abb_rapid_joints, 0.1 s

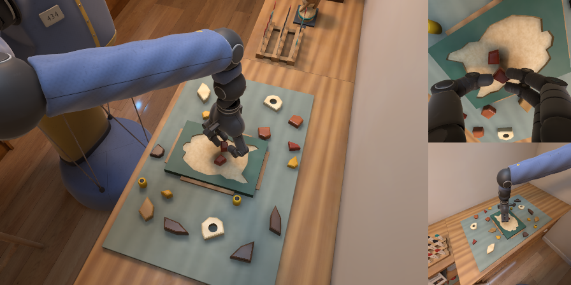R joints 111 25 -115 104 -70 15 7, 754 -79 64, -1 0 -100, -94 34 1, 20, tips 0 -23 159, 15 20 161, -15 20 160. Torso joints 611. Base. Camera 979 -578 893, -26 49 -83, 88 47 0
MoveAbsJ [111.2,25.3,-115.1,103.6,-70.4,15.0,6.7], vmax, fine, tool0;
g_MoveTo 20.4;
Set_thumb [0.0,-22.8,158.9];
Set_index [15.2,19.9,160.5];
Set_middle [-15.2,20.2,160.4];
Set_torso [611.1];
Set_base [0.0,0.0,0.0];

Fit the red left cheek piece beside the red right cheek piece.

MoveAbsJ [111.1,25.3,-115.1,103.6,-70.3,14.8,6.6], vmax, fine, tool0;
g_MoveTo 5.7;
Set_thumb [0.0,-15.8,154.9];
Set_index [15.2,13.8,157.5];
Set_middle [-15.2,14.2,158.0];
